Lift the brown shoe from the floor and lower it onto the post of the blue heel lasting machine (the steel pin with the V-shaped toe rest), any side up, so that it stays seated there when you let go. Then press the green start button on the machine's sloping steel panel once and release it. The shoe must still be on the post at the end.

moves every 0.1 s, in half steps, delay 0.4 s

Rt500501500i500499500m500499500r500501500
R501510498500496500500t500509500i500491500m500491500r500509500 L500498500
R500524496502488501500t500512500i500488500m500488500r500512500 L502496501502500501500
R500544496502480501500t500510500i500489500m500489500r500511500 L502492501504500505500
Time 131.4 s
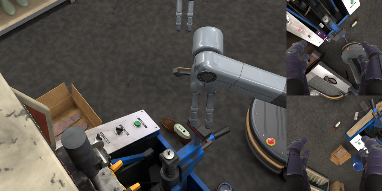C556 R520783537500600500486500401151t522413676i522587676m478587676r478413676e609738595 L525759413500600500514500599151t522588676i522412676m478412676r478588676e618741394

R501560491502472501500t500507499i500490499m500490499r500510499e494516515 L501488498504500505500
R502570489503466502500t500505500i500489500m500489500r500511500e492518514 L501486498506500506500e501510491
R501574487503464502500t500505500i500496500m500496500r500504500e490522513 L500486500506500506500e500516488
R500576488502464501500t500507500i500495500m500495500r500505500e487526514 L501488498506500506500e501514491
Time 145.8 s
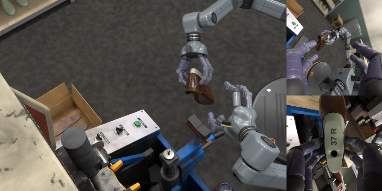C556 R528832483500545411586455477052t522465675i522536676m478536675r478465675e599839615 L546773420477540589542422546103t522561676i522440676m478440676r478560676e631827373

R506398478471504474500e490494481 L514492504512504503500
R507398476471502474500e490494478 L514492504513504501500
R507398476470502476500e490494478 L513492505513504501500
R507398476470500476500 L512492507512504503500
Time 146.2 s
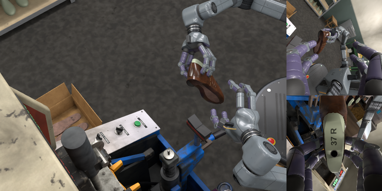C556 R529808478502524403576437486052t522465675i522536676m478536675r478465675e598837612 L548771421479531593544418537103t522561676i522440676m478440676r478560676e632830371

R507400476470498476500e483512462 L513492514512504503500
R509402477470498476500 L509494521513502501500
R508412479472498477500 L504498544512502503500
R507424483477498480500 L500502567510504503500
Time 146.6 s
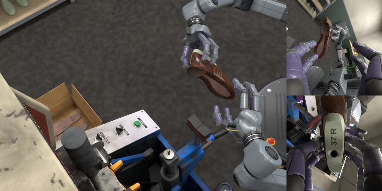C556 R530786473503502400563422500052t522465675i522536676m478536675r478465675e595836606 L551769422482522596546416528103t522561676i522440676m478440676r478560676e635834370

R503456490486498487500 L493506588506502501500
L485510598
L485510593
L489510579500500500500
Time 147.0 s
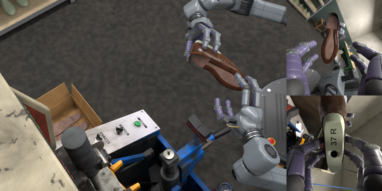C556 R532766468504483402549415517052t522465675i522536676m478536675r478465675e592836599 L552769431484513598548414519103t522561676i522440676m478440676r478560676e636838369

L493506560
L494504543
L497502521
R500498500498500496500 L500500507
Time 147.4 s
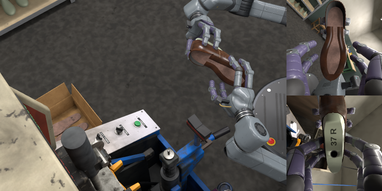C556 R532765468504481402548414519052t522465675i522536676m478536675r478465675e592836598 L549771451484512598547414519103t522561676i522440676m478440676r478560676e635837370

hold
R502496501
hold
hold
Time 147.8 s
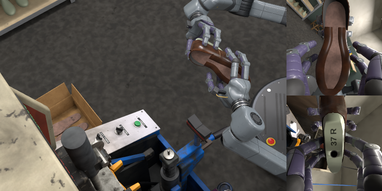C556 R532765467504481402548414519052t522465675i522536676m478536675r478465675e591837598 L548772456484512598548414519103t522561676i522440676m478440676r478560676e634836370

R502496501
R503496502 L502498501
hold
R503496499
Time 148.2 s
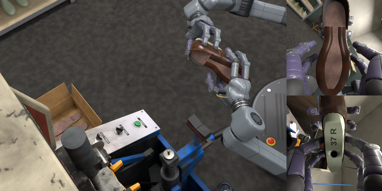C556 R532765467504480402547414519052t522465675i522536676m478536675r478465675e592837598 L548772456484512598548414519103t522561676i522440676m478440676r478560676e634836370

hold
hold
Lt500493500i500504500m500504500r500496500
hold
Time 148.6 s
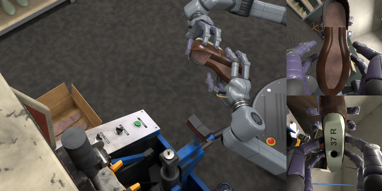C556 R532764468504480402547414519052t522465675i522536676m478536675r478465675e592837598 L548771456484512598548414519103t522561676i522440676m478440676r478560676e634836370

Li500504500m500504500r500496500
Li500504500m500504500r500496500
Li500505500m500505500r500495500
Lt500499500
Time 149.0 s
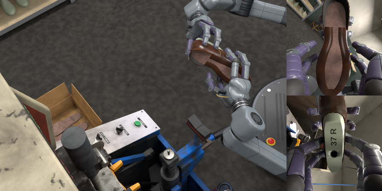C556 R532764467504480402547414519052t522465675i522536676m478536675r478465675e592837598 L548771456484512598548414519093t522555676i522443676m478443676r478557676e634836370

Lt500497500i500505500m500505500r500495500
Li500505500m500505500r500495500
Lt500496500i500505500m500505500r500495500
Lt500496500i500505500m500505500r500495500
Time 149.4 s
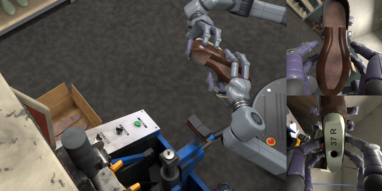C556 R532764467504480402547414519052t522465675i522536676m478536675r478465675e592837598 L548771456484512598548414519088t522554676i522447676m478447676r478553676e634836370

Lt500496500i500505500m500505500r500495500
Lt500495500i500505500m500505500r500495500
Lt500495500i500505500m500505500r500495500
Lt500495500i500505500m500505500r500495500
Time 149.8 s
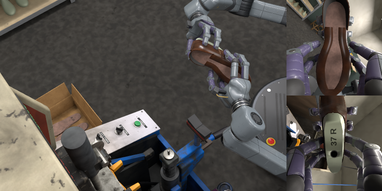C556 R532764467504480402547414519052t522465675i522536676m478536675r478465675e592837598 L548771456484512598548414519078t522550676i522453676m478453676r478547676e634836370

Lt500495500i500505500m500500499r500500499
Lt500500499i500505500r500501500
Lt500489498i500515497m500517497r500483497
Lt500477495i500531491m500534492r500466492
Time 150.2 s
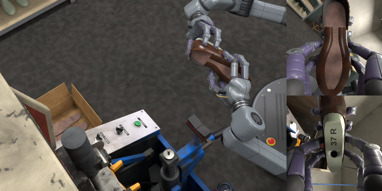C556 R532765467504480402547414519052t522465675i522536676m478536675r478465675e592837598 L548771456484512598548414518067t522545676i522458676m478456676r478543676e634836370

Lt500467491i500543484m500544485r500455484
hold
Lt500469491r500457485
hold
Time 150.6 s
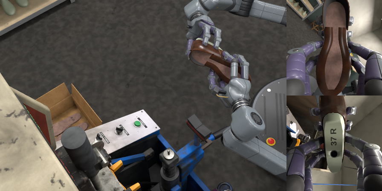C556 R532764467504480402547414519052t522465675i522536676m478536675r478465675e592837598 L548771456484512598548414519063t522543676i522461676m478458675r478542676e634836370

hold
R501498503499500502500t500515496i500478494m500478494r500521495
Rt500501500i500499500m500499500r500501500
Rt500499500i500501500m500501500r500499500
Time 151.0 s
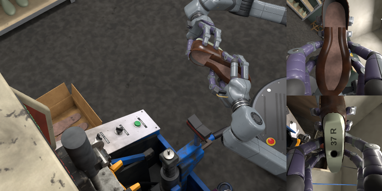C556 R532765467504480402547414519052t522465675i522536676m478536675r478465675e592837598 L548771457484512598548414519061t523542676i522461676m478459675r478541675e634836370

Rt500498500i500503500m500503500r500499500
Rt500498500i500504500m500504500r500498500
Rt500494500i500508500m500508500r500493500
Rt500484500i500515500m500515500r500483500
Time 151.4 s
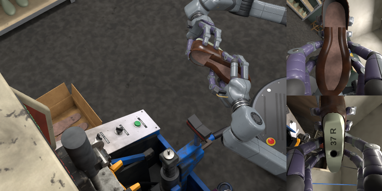C556 R532765468504480402548414519056t522462676i522537676m478536676r478462676e592837598 L548772456484512598548414519061t523542676i522461676m478458675r478541675e634836370

Rt500480499i500515500m500516500r500479499
Rt500488500i500511500m500512500r500488500
Rt500497500r500497500
Rt500502500
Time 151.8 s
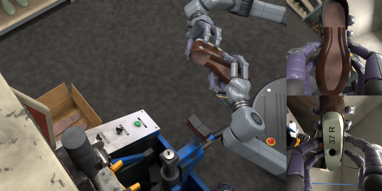C556 R532764468504480402548414519074t522453676i522546676m478545676r478454676e592837598 L548772456484512598547414519061t523541675i522461676m478458675r478540675e634836370

hold
hold
hold
R500502512
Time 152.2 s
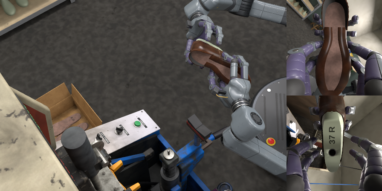C556 R532764468504480402548414520095t522442676i522557676m478557676r478442676e592837598 L548772456484513598547414519061t523541675i522461676m478458675r478540675e634836370

R499506534
R498510559
R497512577e511534537
R499512573e507540527
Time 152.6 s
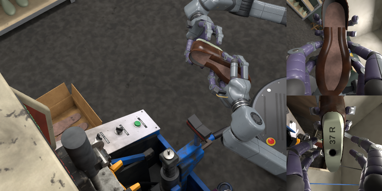C556 R532765468504480402548414519095t522443676i522557676m478557676r478443676e592837599 L548772456484512598547414519061t523541675i522461676m478458675r478540675e634836370

R499510557
R499506534
R501502514
hold
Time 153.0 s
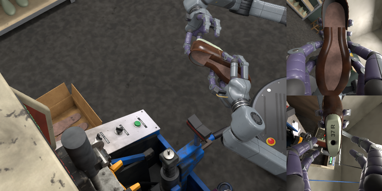C556 R531767483504480402548414519095t522443676i522557676m478557676r478443676e594844606 L548772457484513598547414519061t523541675i522461676m478458675r478540675e634836370

hold
hold
R496508519503500502500 L503496479498500499500
R489522535507502504500 L503494455493498496500
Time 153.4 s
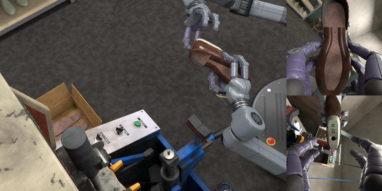C556 R531768487504480402548414519095t522443676i522557676m478557676r478443676e595847608 L548772456484512598547414519061t523541675i522461676m478458675r478540675e634836370

R476542537514506513500 L495494444484494491500
R465558524519508518500 L486496448476492486500e485464510
R458564508525508521500 L481500457472490484500e480450514
R458566496526508522500 L478502466471488483500
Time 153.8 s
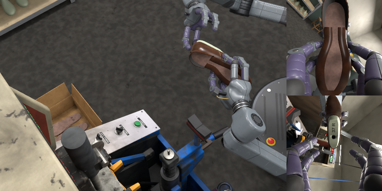C556 R529772492503484401550415516095t522443676i522557676m478557676r478443676e596847610 L548772450483517597545413523061t523541675i522461676m478458675r478540675e634836370

R460564486526508522500 L476504474469486482500
R458564485528510523500e496476491 L473504479468486484500
R459562483528510523500e494474490 L471504483470484485500
R459562483528508523500e495480485 L472502481470482487500
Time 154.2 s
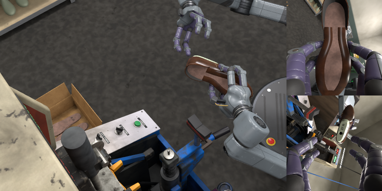C556 R521785493499499400563422500095t522443676i522557676m478557676r478443676e596847610 L544773441480536591533415541061t523541675i522461676m478458675r478540675e630827373

R459564483528506523500e494484483 L467504481470480487500
R459566483528508523500e493482484 L464506482469478489500
R459564483528508523500 L462504482471478490500
R460564481528506523500 L462504482472478493500
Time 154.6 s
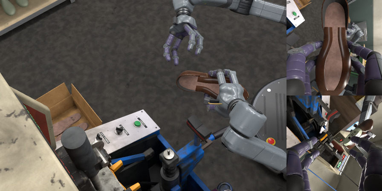C556 R512800490492519402575436481095t522443676i522557676m478557676r478443676e595843607 L538776436476558578516424562061t523541675i522461676m478458675r478540675e625816378

R457566482528506523500 L460506481471476495500
R457566482528504523500 L460506481471476495500i501543484m501543486r501458486
R459564483530504524500e493484475 L463504483471476495500e493456535
R460566481531504523500e494484474 L468504484471474497500
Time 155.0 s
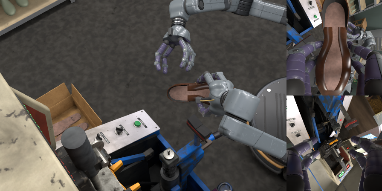C556 R502815486483537409583456466095t522443676i522557676m478557676r478443676e593840602 L529778431471575559499438579061t523542675i522461676m478458675r478540675e621806385

R460564481529504522500e494486471 L472504481471474497500
R458564480529504522500 L474506480471474497500
R458566480531504523500 L479506481472474500500
R458566480531504523500 L486506480471474502500
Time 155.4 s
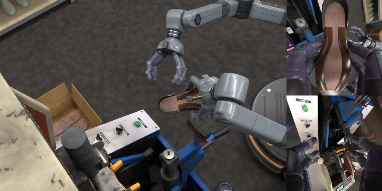C556 R492831483473552419588480457095t522443676i522557676m478557676r478443676e591837596 L520781426466587535481457588061t523542675i522461676m478459675r478540675e619797393

R459564479529502522500 L491508479471474502500e499490509
R461566480529502522500 L493510480473474503500
R460566481532502521500 L491522479473474503500
R460564481530502520500e496496447 L493534480472476504500e503508490
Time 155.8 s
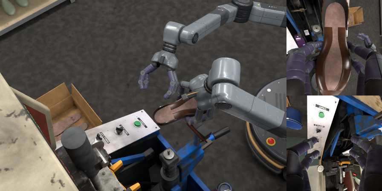C556 R481848478461565435589507454095t522443676i522557676m478557676r478443676e589836587 L515784420463593506460478589061t523542676i522461676m478459675r478540675e618791398

R468552484523502516500 L496548484476480505500e504522477
R478538487518502513500 L497560489484486504500e509524473
R488518493 L500552496492492502500i501543484m501543486r501458486
R497506498502502504500 L503536499i501543484m501543486r501458486
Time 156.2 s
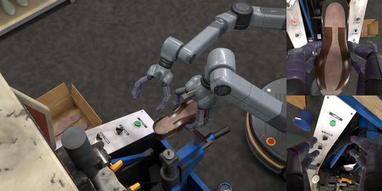C556 R473861475452571449586528458095t522443676i522557676m478557676r478443676e587836576 L513789415463591484446493584061t523542676i522461676m478459675r478540675e619792397

R500500500502500501500 L502516504499500502500i501543484m501543486r501458486
L502502501i501543483m501543486r501458485
Li501543483m501543486r501458485
Li501543484m501543486r501458486
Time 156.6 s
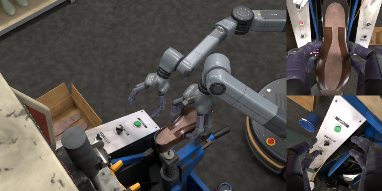C556 R469866474448572455584536460095t522443676i522557676m478557676r478443676e587836571 L512801413463589474440498580061t523542676i522461676m478459675r478540675e620796392

Li501543484m501543486r501458486
Li501543484m501543486r501458486
L503492502i501543483m501543486r501458485
L502490504i501543483m501543486r501458485
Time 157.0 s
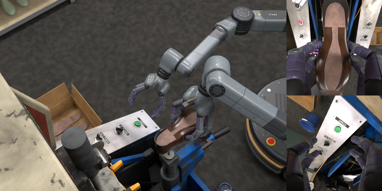C556 R469866474448573455584536460095t522443676i522557676m478557676r478443676e587836571 L512802413463589474440498580061t523542676i522461676m478459675r478540675e620797391

Li501543484m502543486r502458486
Li501543484m502543486r502458486
Lt499470491i502543483m502543486r502458485
Li502543483m502543486r502458485
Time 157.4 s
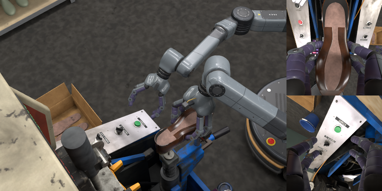C556 R469866474448573455584536460095t522443676i522557676m478557676r478443676e587836571 L513802413463589474440498580061t523542676i522461676m478459675r478540675e620797392

L503500502i502543484m502543486r502458486
L503508502i502543484m502543486r502458486
L503516502497498501500i502543484m502543486r502458486e496514491
L503520502i502543483m502543486r502458486e494518490
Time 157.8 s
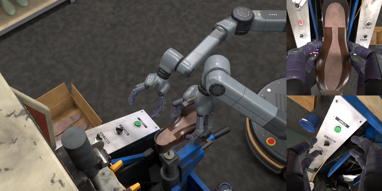C556 R469866474448573455584536460095t522443676i522557676m478557676r478443676e587836571 L513802413463589474440498580061t522542675i522461676m478459675r478540675e620797392

L502520504i502543483m502543486r502458486e497518489
L502518501i502543483m502543486r502458486
R502498501 L502518501i502543483m502543486r502458486
L502516501i502543483m502543486r502458486
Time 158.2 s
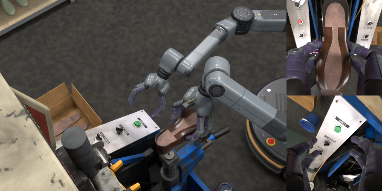C556 R469866474448573455584536460095t522443676i522557676m478557676r478443676e587836571 L513806413463589473439499579061t522542675i522461676m478459675r478540675e620800390

L502512501i502543483m502543486r502458486
L502504501i502543483m502543486r502458486
Li502543483m502543486r502458486
Li502543483m502543486r502458486
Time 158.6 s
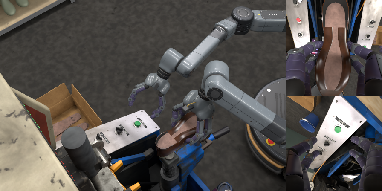C556 R469867474448573455584536460095t522443676i522557676m478557676r478443676e587836571 L513811413463589473439499580061t522542675i522461676m478459675r478540675e620803388

Li502543483m502543486r502458486
L503498502i502543483m502543486r502458486
L502508501i502543483m502543486r502458486
L502516501i502543483m502543486r502458486
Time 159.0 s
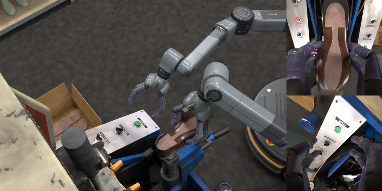C556 R469867474448573455584536460095t522443676i522557676m478557676r478443676e587836571 L513812413463589473439499580061t522542675i522461676m478459675r478540675e620803387

L502518501i502543483m502543486r502458486
L502510501i502543483m502543486r502458486
L502502501i502543483m502543486r502458486
Li502543483m502543486r502458486
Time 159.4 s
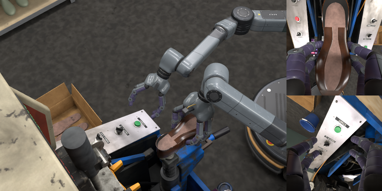C556 R469867474448573455584536460095t522443676i522557676m478557676r478443676e587836571 L513815413463589473439499580061t522542675i522461676m478459675r478540675e620805386

Li502543483m502543486r502458486
Li502543483m502543486r502458486
Lt500483496i501525493m501525494r501476494
Lt500498500i500503500m500503500r500497500
